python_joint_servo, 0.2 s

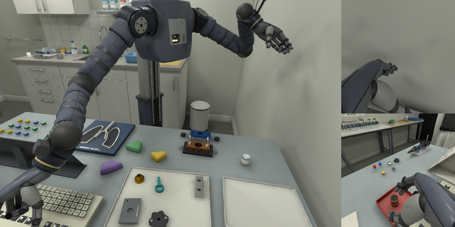R joints -12 47 27 75 1 -61 117, 361 -793 126, 50 -32 -80, -51 -86 2, 44, tips 15 17 124, 24 76 125, 6 76 126, -10 40 66, -22 39 59. L joints 51 38 -36 134 24 -113 125, 531 182 420, 60 -45 -66, -50 -86 13, 96, tips 15 12 123, 21 -106 124, 4 -106 125, -13 -107 122, -28 -104 102. Torso joints 855. Base. Camera 758 -741 535, -60 65 -46, 73 68 0
right.servo_j([-0.206, 0.818, 0.468, 1.311, 0.017, -1.071, 2.041])
right.gripper.move(0.044)
right.move_thumb(0.015, 0.017, 0.124)
right.move_index(0.024, 0.076, 0.125)
right.move_middle(0.006, 0.076, 0.126)
right.move_ring(-0.010, 0.040, 0.066)
right.move_little(-0.022, 0.039, 0.059)
left.servo_j([0.888, 0.661, -0.632, 2.335, 0.424, -1.971, 2.190])
left.gripper.move(0.096)
left.move_thumb(0.015, 0.012, 0.123)
left.move_index(0.021, -0.106, 0.124)
left.move_middle(0.004, -0.106, 0.125)
left.move_ring(-0.013, -0.107, 0.122)
left.move_little(-0.028, -0.104, 0.102)
torso.move(0.855)
base.move(0.000, 0.000, 0.000)

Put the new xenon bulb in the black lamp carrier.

right.servo_j([-0.310, 0.786, 0.465, 1.527, 0.011, -1.168, 2.032])
right.move_thumb(0.015, 0.018, 0.124)
right.move_ring(-0.010, 0.041, 0.066)
right.move_little(-0.021, 0.039, 0.058)
left.servo_j([0.886, 0.661, -0.634, 2.335, 0.422, -1.970, 2.191])
